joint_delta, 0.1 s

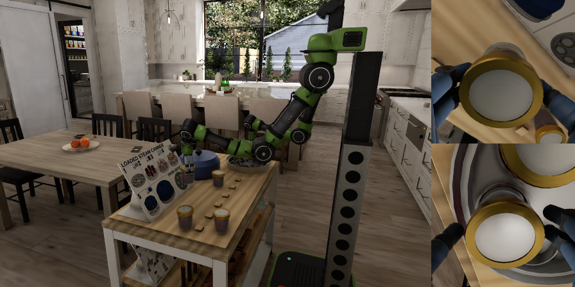R joints 11 6 97 -37 -96 -103, 490 -362 888, 1 4 -100, 7 100 4, 84, tips 0 -51 145, 12 50 147, -12 49 147. L joints 17 26 85 36 -94 120, 633 328 988, -1 2 -100, 62 -78 -2, 57, tips 0 37 145, 12 -37 146, -12 -37 146. Torso joints 702. Base. Camera 20 1452 1516, 36 -88 -29, -92 -38 0

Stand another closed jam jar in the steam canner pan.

R499504528498474481501t500500499i500500500m500500500 L434469551486507547485t500471492i500525494m500526493 B500500500
